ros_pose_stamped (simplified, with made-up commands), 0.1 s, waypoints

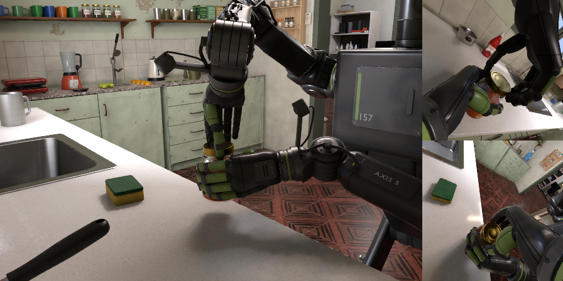R 492 -129 139, -2 -3 -100, -53 -85 3, 59, tips 12 9 124, 21 83 125, 3 83 126, -12 76 122, -28 77 109. L 494 -145 97, 17 -96 -21, -98 -18 0, 50, tips 15 -9 124, 20 -73 125, 4 -74 125, -13 -79 121, -28 -80 109. Camera 915 408 333, -59 -77 -26, -79 61 -2
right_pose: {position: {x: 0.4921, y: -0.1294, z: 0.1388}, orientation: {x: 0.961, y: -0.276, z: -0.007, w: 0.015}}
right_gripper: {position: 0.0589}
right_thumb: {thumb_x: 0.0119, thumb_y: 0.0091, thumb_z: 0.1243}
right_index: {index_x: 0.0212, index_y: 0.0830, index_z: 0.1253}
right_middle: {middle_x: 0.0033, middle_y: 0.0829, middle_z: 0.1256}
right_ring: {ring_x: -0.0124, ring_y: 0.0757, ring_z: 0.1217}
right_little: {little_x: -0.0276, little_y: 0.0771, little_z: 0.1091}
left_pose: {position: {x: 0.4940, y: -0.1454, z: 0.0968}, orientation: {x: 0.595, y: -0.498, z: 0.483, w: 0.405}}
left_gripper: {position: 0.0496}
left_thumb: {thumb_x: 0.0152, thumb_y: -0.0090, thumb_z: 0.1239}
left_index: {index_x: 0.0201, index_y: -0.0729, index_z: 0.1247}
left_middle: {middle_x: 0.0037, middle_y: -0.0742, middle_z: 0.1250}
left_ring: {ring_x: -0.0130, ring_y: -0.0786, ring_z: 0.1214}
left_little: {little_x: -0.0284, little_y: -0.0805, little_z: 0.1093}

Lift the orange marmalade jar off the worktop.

right_pose: {position: {x: 0.4918, y: -0.1290, z: 0.1388}, orientation: {x: 0.961, y: -0.276, z: -0.009, w: 0.014}}
right_gripper: {position: 0.0737}
right_thumb: {thumb_x: 0.0149, thumb_y: 0.0021, thumb_z: 0.1243}
right_index: {index_x: 0.0212, index_y: 0.0890, index_z: 0.1253}
right_middle: {middle_x: 0.0044, middle_y: 0.0919, middle_z: 0.1256}
right_ring: {ring_x: -0.0123, ring_y: 0.0879, ring_z: 0.1217}
right_little: {little_x: -0.0276, little_y: 0.0883, little_z: 0.1090}
left_pose: {position: {x: 0.4941, y: -0.1437, z: 0.0977}, orientation: {x: 0.598, y: -0.495, z: 0.487, w: 0.400}}
left_gripper: {position: 0.0351}
left_thumb: {thumb_x: 0.0146, thumb_y: -0.0423, thumb_z: 0.1190}
left_index: {index_x: 0.0198, index_y: -0.0513, index_z: 0.1195}
left_middle: {middle_x: 0.0041, middle_y: -0.0617, middle_z: 0.1206}
left_ring: {ring_x: -0.0123, ring_y: -0.0731, ring_z: 0.1205}
left_little: {little_x: -0.0283, little_y: -0.0786, little_z: 0.1092}
